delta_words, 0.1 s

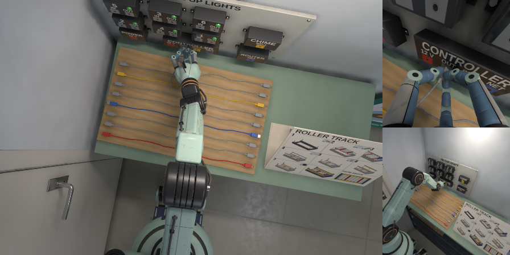R -2 1036 369, -12 43 90, 97 26 0, 4, tips 0 -14 146, 1 1 139, -13 7 146. Base. Camera 2015, 2 100 8, 100 -2 0

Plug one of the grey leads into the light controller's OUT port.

R down 1 away 5 tipaway 0 close 4t499516491i494497496m517484487 B500500500
